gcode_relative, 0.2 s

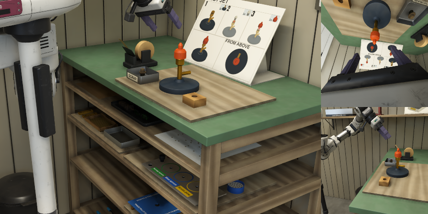R 683 -123 237, 64 -18 -75, 0 97 -23, 90. Base. Camera -562 -996 556, 76 54 -37, 59 -81 2

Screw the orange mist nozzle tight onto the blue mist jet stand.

M2
